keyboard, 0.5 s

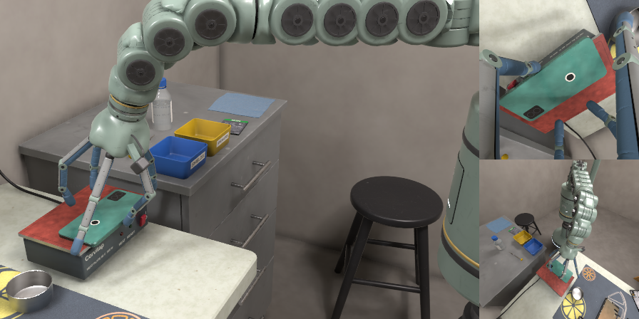R -230 484 792, -32 94 14, -86 -34 39, 89, tips 0 -53 191, 117 -38 183, 29 40 191, -29 40 191, -107 -35 188. Camera 580, 1 45 90, 100 -1 0

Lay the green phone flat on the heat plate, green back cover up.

> a21 r4 w10 i2 j4 z4 thumb 0 2 1 index 13 -4 -11 little -21 -7 -16
